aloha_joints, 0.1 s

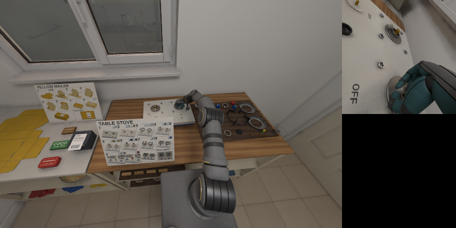R joints 12 68 11 51 34 43 -87, 673 17 74, 11 -3 -99, 59 80 4, 1, tips 15 28 91, 15 46 92, 5 37 56. Torso joints 584. Base. Head -6 49. Camera 18 151 753, 66 -7 -75, -10 -100 0
[0.216, 1.181, 0.185, 0.890, 0.593, 0.749, -1.521, 0.01, 0.015, 0.028, 0.091, 0.015, 0.046, 0.092, 0.005, 0.037, 0.056, 0.584, 0.000, 0.000, 0.000, -0.099, 0.851]

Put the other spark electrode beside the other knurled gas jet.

[0.215, 1.182, 0.185, 0.889, 0.593, 0.750, -1.521, 0.03, 0.015, 0.027, 0.091, 0.015, 0.048, 0.092, 0.005, 0.037, 0.056, 0.584, 0.000, 0.000, 0.000, -0.100, 0.850]
